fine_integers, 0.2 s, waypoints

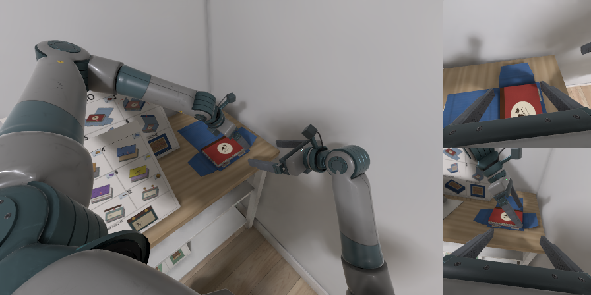R 586 155 94, 27 77 -58, 94 -33 0, 128. L 645 312 41, 53 -16 -83, -29 -96 0, 128. Base. Head 32 46. Camera 124 45 586, 59 37 -72, 53 -85 0
58597,15515,9440,-19508,-13912,-10158,12800,64487,31187,4085,28959,-4331,8749,12773,0,0,0,5619,7985

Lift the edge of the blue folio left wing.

58537,15564,9437,-19459,-13895,-10170,12800,60207,32472,4467,29945,-4495,5984,12773,9,-11,-11,5514,7986
